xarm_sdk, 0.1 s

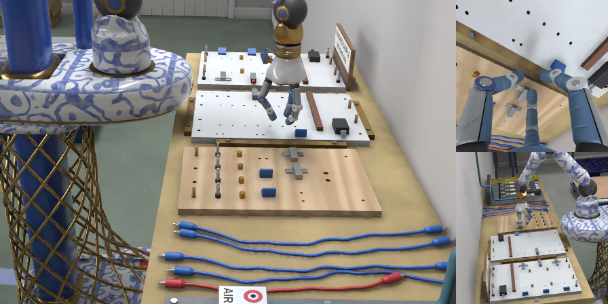R 452 -111 86, 1 1 -100, 100 0 1, 30, tips 0 -23 146, 20 11 147, -20 12 147. Base. Camera 302 -1434 681, 1 88 -47, 100 0 2
arm.set_servo_cartesian([451.9, -111.2, 85.8, 179.7, -0.6, 90.1])
arm.set_gripper_position(179)
arm.move_thumb(0.0, -22.9, 146.5)
arm.move_index(19.7, 11.2, 146.6)
arm.move_middle(-20.1, 11.7, 146.7)
base.move(0.0, 0.0, 0.0)

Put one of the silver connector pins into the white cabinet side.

arm.set_servo_cartesian([399.7, -139.3, 85.6, 180.2, -0.5, 90.0])
arm.move_thumb(0.0, -23.5, 147.2)
arm.move_index(19.8, 11.1, 146.8)
arm.move_middle(-19.5, 11.3, 146.6)
base.move(0.2, 0.0, 0.0)
